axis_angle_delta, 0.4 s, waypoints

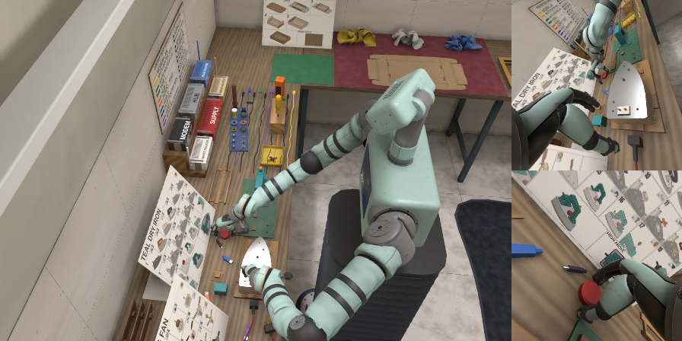R 540 -101 13, 0 0 -100, 100 1 0, 52, tips 13 7 105, 20 72 105, 5 71 105. L 385 175 156, 0 -1 -100, -66 75 0, 64, tips 13 -1 105, 20 -77 105, 5 -78 105. Base. Camera 275 881 1487, 9 -67 -74, -99 -12 -1

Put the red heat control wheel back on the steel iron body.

right position: 0.0 0.0 0.0; gripper: 3.8; thumb: 0.0 0.7 0.0; index: 0.0 -0.8 0.0; middle: 0.0 -0.8 0.0
left position: 0.0 0.0 0.0; gripper: 6.4; thumb: 0.0 0.0 0.0; middle: 0.0 0.0 0.0
base: 0.0 0.0 0.0
